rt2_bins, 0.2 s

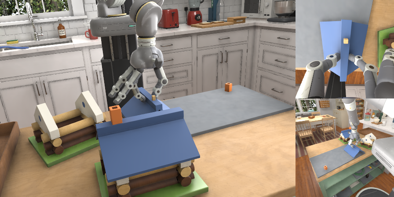R 503 140 94, 2 -5 -100, 33 -94 5, 20, tips 0 -24 176, 30 120 161, 0 19 178, -30 124 157. Base. Camera 1346 147 410, -93 -1 -36, 2 100 -7

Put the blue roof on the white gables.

0 128 128 128 128 128 128 251 128 142 122 128 122 133 128 108 116 128 126 130 128 128 128
